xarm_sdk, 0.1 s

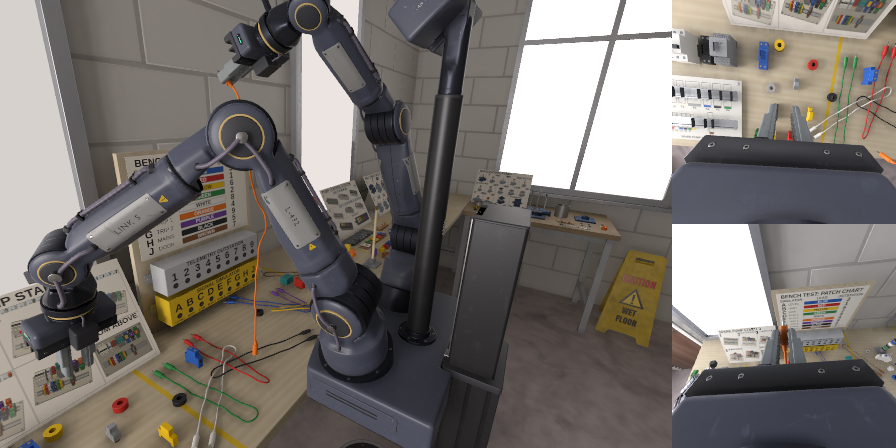R 372 171 741, 88 0 -47, 0 -100 0, 11. L 427 500 251, 26 0 -97, 0 -100 0, 20. Base. Camera -181 680 679, 47 -82 -32, -86 -51 4
right.set_servo_cartesian([371.8, 170.6, 740.6, -179.9, -61.6, -0.2])
right.set_gripper_position(85)
left.set_servo_cartesian([427.2, 499.6, 251.0, -179.9, -14.9, 0.0])
left.set_gripper_position(152)
base.move(0.0, 0.0, 0.0)

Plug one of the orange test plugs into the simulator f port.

right.set_servo_cartesian([372.1, 170.7, 740.8, -179.9, -61.7, -0.2])
right.set_gripper_position(0)
base.move(0.1, 0.0, 0.0)
